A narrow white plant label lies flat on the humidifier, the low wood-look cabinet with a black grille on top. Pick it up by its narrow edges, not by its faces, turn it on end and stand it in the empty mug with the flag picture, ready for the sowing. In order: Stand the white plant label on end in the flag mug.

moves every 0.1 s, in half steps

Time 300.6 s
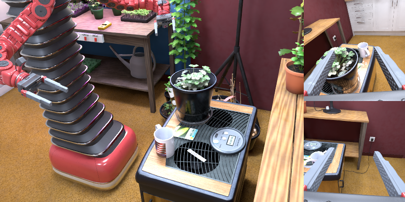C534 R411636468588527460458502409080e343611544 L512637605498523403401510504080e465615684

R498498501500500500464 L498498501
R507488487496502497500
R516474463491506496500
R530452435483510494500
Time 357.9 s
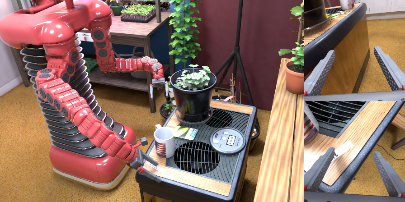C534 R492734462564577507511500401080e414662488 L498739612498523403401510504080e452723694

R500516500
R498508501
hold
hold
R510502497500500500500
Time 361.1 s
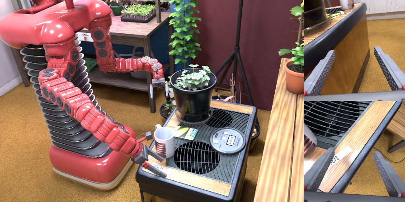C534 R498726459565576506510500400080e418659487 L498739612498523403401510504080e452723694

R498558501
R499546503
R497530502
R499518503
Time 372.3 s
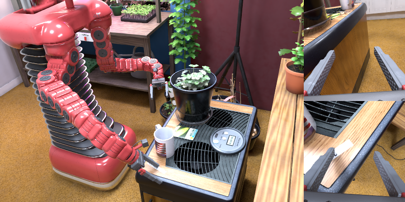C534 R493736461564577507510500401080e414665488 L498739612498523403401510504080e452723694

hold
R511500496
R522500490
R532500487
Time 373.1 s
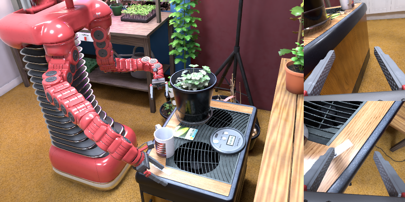C534 R498736458564577507510500401080e420666486 L498739612498523403401510504080e452723694

R501464502
R498466501
hold
hold
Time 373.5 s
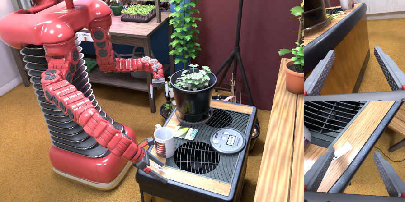C534 R498731458564577506510500401080e420663486 L498739612498523403401510504080e452723694

hold
hold
R499478503
R499458503
R497444504
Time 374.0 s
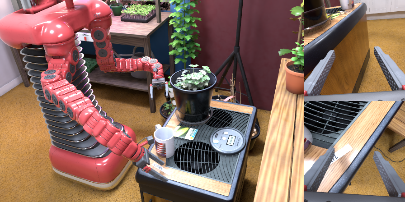C534 R499729458564577506510500401080e420661486 L498739612498523403401510504080e452723694

R496446505
R497462504502500499500
hold
R501490502
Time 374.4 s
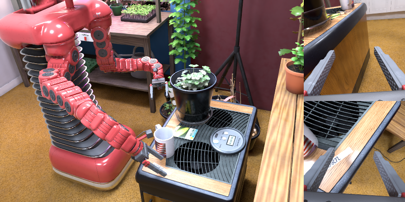C534 R498722459564577507510500401080e419656487 L498739612498523403401510504080e452723694

hold
hold
R498512501e497518499
R497530499
R497550499
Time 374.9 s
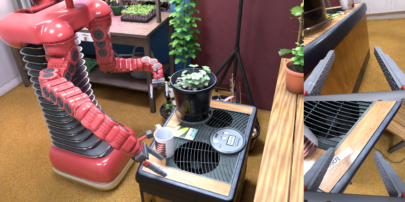C534 R498724459564576507510500401080e418658486 L498739612498523403401510504080e452722694

R498562501
R498558501
R498544501
R499528503498500501500
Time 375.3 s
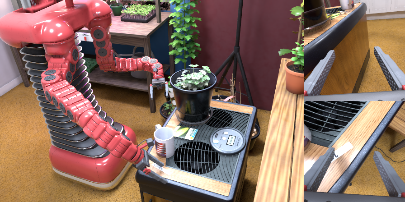C534 R498732459564576507510501401080e419664486 L498739612498523403401510504080e452722694

R498516501
R498508501
hold
hold
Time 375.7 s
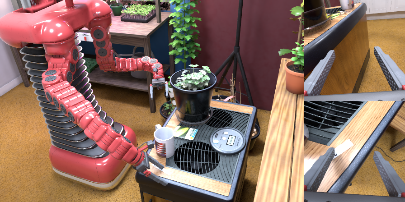C534 R498736459564577507510500401080e420666486 L498739612498523403401510504080e452722694

hold
hold
R490498506
R478498510
R467500514
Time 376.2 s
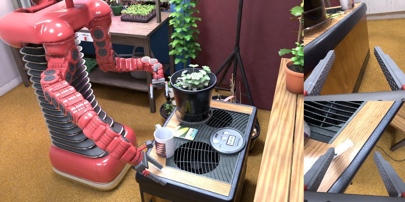C534 R496736460564577507510500401080e419665486 L498739612498523403401510504080e452722694

R465498515
R475496512
R485492506
R495478503
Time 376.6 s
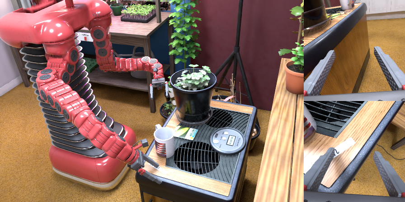C534 R493735461564577507510500401080e414664488 L498739612498523403401510504080e452722694

R497464502
R498466501
hold
hold
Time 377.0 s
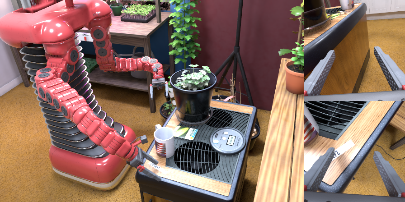C534 R492731461564577506510500401080e414661488 L498739612498523403401510504080e452722694

hold
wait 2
R501478497500504500500
R503460489500508500500
R509444467499516498500
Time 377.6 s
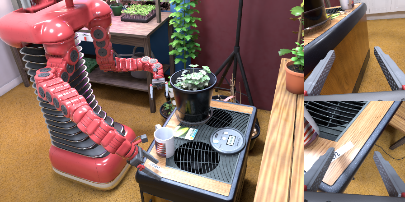C534 R493730461564577506509500400080e414659489 L498739612498523403401510504080e452722694

R516444447499522498500
R518460442499524498500
R516480452500522500500
R508494470e515498494
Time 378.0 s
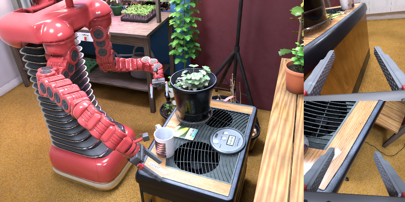C534 R495722453565576499498500400080e417654487 L498739612498523403401510504080e452722694

R505496488500508500500
hold
R500496500
hold
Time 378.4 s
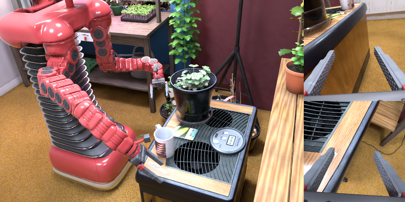C534 R496722450564576496493500400080e418654487 L498739612498523403401510504080e452722694

hold
R498516501
R499534503
R499554503
R501562502
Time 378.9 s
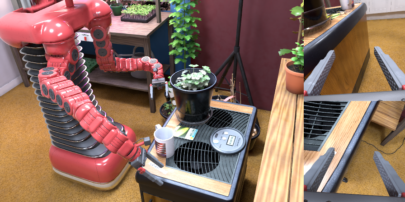C534 R496727451564576496493500400080e418657486 L498739612498523403401510504080e452722694

R501556502
R500544500
R500528500
R501518502
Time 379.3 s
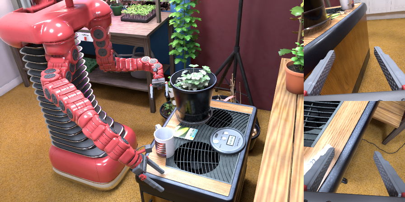C534 R496735451564576496493500400080e419663486 L498739612498523403401510504080e452722694

hold
R498502501
hold
hold
R507502508
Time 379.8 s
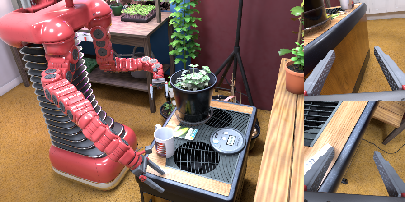C534 R496736451565576496493501400080e419664486 L498739612498523403401510504080e452722694

R516502516
R528502530
R537502541
R533502543
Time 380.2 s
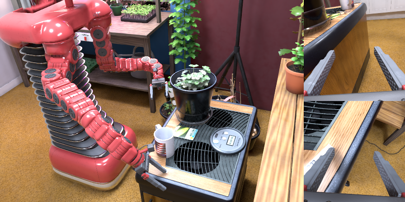C534 R498736453564576496493501400080e422663487 L498739612498523403401510504080e452722694

R526502538
R514500524
R507494517
R502480508
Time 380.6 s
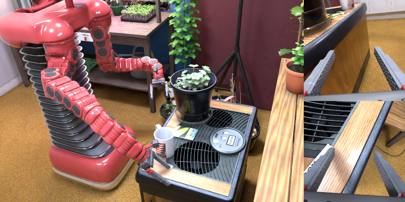C534 R503736459565576496493501400080e424662490 L498739612498523403401510504080e452722694

R498468501
R497468499
R498478501e496496500
Re500500500
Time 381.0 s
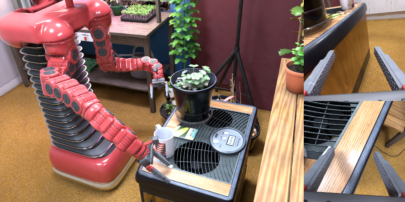C534 R503732459564576495493500400080e424659491 L498739612498523403401510504080e452722694

hold
hold
hold
hold
R498496501e500502500 L498496501e502496499
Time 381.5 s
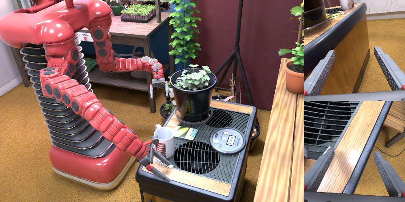C534 R503732459564576496493500400080e424659491 L498739612498523403401510504080e452722694

R498488501e500494500 L500488500e502488499
R498474501e500480500 L498474501e501476497
R498458501e502462499 L498460501e501462497
R498444501e502448499 L498446501e502450499
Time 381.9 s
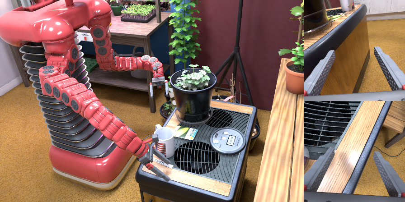C534 R503729459564576496493500400080e423656491 L498735612498523403401510504080e452719694

R498432501e501440502 L500434500e503442501
R500434500e501442502 L500436500e503442501
R501438502e503444501 L499440503e503444501
R501444502e503448501 L499444503e500446500
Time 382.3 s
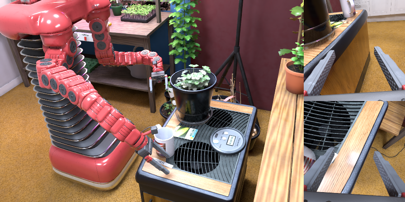C534 R503718459564576495493500400080e423646491 L498725612498523403401510504080e452710694

R499444503e503446501 L498442501e502446499
R498442501e500446500 L498442501e502446499
R498444501e502448499 L498444501e502446499
R498444501e502448499 L498444501e502448499
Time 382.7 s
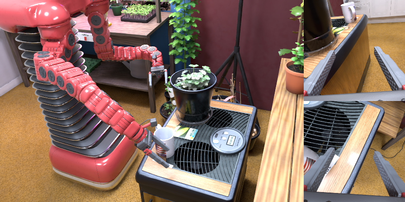C534 R503711459564576495493500400080e423637491 L498717612498523403401510504080e452701694

R499446503e503450501 L500448500e501450497
R499446503e503448501 L500446500e501450497
R498446501e502448499 L498448501e501448497
R498442501e502446499 L498442501e502444499
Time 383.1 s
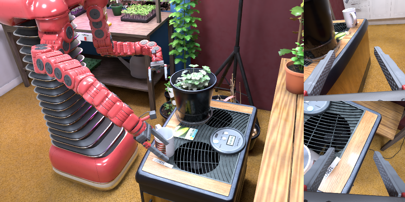C534 R503702459564576495493500400080e423629491 L498709612498523403401510504080e452692694

R498440501e502446499 L498444501e502444499
R498440501e503444501 L498442501e502444499
R498442501e503446501 L499444503e502446499
R499448503e504450500 L499448503e501450497
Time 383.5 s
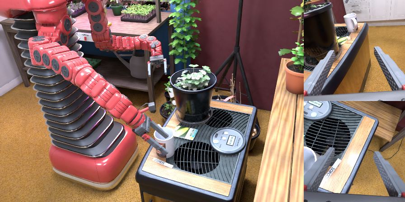C534 R503692459564576495493500400080e423619491 L498699612498523403401510504080e452683694

R499460503e503460498 L499460503e500456496
R499474503 L498476501
hold
hold
